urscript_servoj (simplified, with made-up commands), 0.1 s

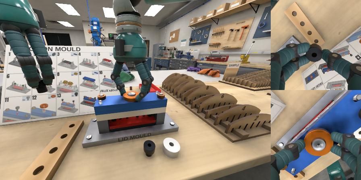R joints 96 23 -71 82 -90 92 9, 439 56 977, 0 0 -100, -36 -93 0, 40, tips 0 -26 145, 12 31 146, -12 31 146. L joints 96 82 -78 123 -76 85 124, 369 252 1030, 0 1 -100, 45 89 1, 16, tips 0 16 145, 12 -17 145, -12 -17 146. Torso joints 485. Base. Head 7 22. Camera 200 11 1080, 92 11 -37, 12 -99 0
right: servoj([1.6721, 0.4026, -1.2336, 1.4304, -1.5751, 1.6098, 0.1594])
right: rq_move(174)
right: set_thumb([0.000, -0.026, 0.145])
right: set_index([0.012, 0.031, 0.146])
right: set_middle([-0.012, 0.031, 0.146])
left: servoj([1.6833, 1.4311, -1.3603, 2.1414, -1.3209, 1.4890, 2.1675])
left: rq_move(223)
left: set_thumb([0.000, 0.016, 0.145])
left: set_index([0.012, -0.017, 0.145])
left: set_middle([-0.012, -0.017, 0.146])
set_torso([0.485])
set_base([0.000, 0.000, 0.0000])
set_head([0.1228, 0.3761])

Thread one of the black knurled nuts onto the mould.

right: servoj([1.6700, 0.4037, -1.2339, 1.4320, -1.5761, 1.6071, 0.1590])
right: rq_move(188)
right: set_thumb([0.000, -0.024, 0.145])
right: set_index([0.012, 0.030, 0.146])
left: servoj([1.6845, 1.4315, -1.3593, 2.1413, -1.3200, 1.4899, 2.1676])
left: rq_move(252)
left: set_thumb([0.000, -0.005, 0.136])
left: set_index([0.012, -0.001, 0.139])
left: set_middle([-0.012, 0.002, 0.138])
set_head([0.1213, 0.3761])
